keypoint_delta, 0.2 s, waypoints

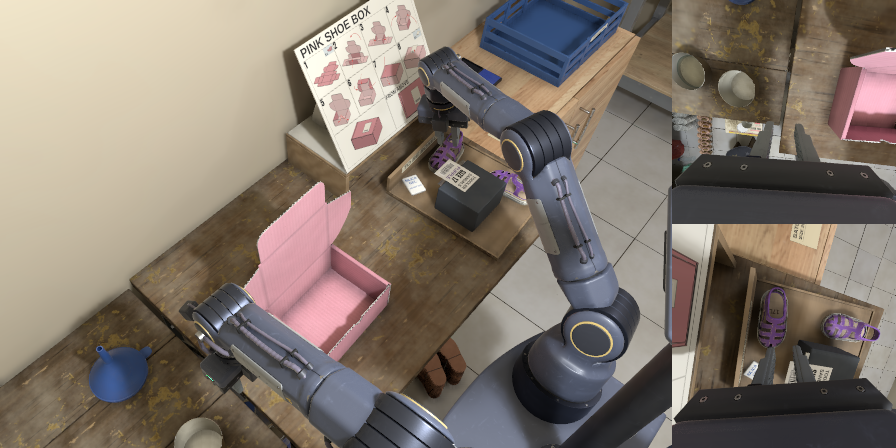R 266 1005 980, 24 97 5, 90 -20 -38, 24. L -149 953 379, 0 100 0, 64 0 77, 30. Base. Camera 1124, 0 81 59, 100 0 0

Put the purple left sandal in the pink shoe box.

R514504541511499494505497484 L500500500 B500500500
